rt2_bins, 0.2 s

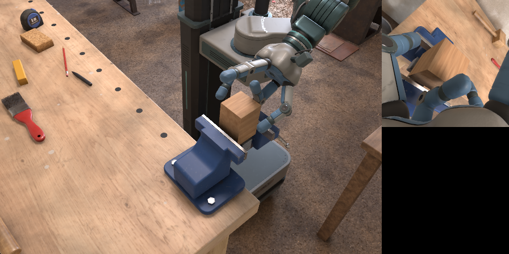R 371 -386 1052, -1 -82 -57, -100 1 0, 105, tips 0 -62 157, 126 0 136, 0 62 158, 23 0 98. Camera 705 -791 1549, -53 42 -74, 63 78 0

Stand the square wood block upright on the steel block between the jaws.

0 128 139 141 128 128 128 88 128 128 128 128 128 128 128 128 128 128 128 128
